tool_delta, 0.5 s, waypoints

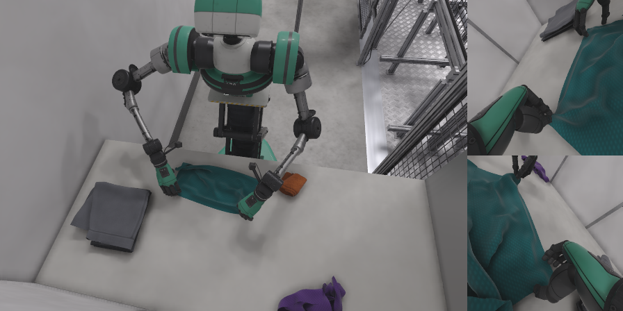R -350 1087 472, 1 100 0, 38 0 -92, 52, tips 15 13 124, 21 80 125, 4 80 125, -13 80 122, -28 83 109. L -28 1058 336, -1 100 0, 85 1 53, 0, tips 15 -41 124, 22 -52 126, 3 -49 127, -13 -47 122, -28 -49 110. Base. Camera 1950, -7 87 49, 100 8 0

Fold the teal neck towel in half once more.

R500499507500500500499t500500500i500500500m500500500r500500500l500500500 Lt505462478i497524488m503513492r500500500l500500500 B500500500
